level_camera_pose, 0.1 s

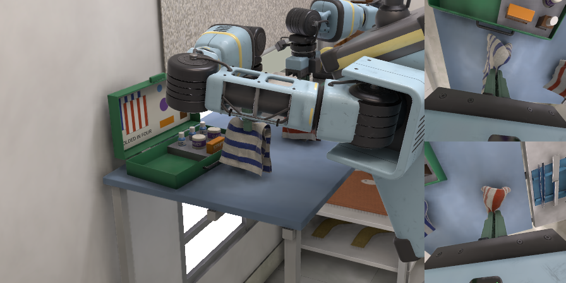R 228 545 1675, 1 100 1, 60 -1 80, 3. L 69 541 1463, 1 100 1, 60 -1 80, 3. Base. Camera 668, -1 37 93, 100 4 0
R557636669501600501560499580003 L517635616501600501560499580003 B500500500

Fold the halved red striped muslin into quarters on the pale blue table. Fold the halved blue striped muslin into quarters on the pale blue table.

R552641662501600500560499580006 L512640609501600501560499580005
